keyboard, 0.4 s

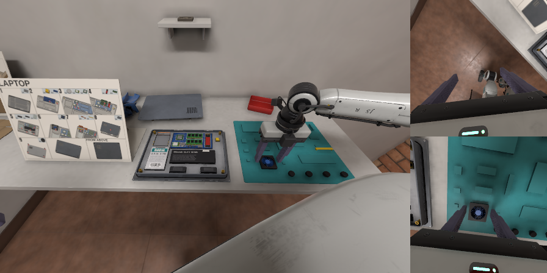R 239 448 305, 0 100 0, 100 0 -2, 72. L -412 277 10, 0 100 0, 66 0 75, 128. Base. Head -24 47. Camera 1274, 0 73 68, 100 0 0

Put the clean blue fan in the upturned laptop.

R> f2 x19
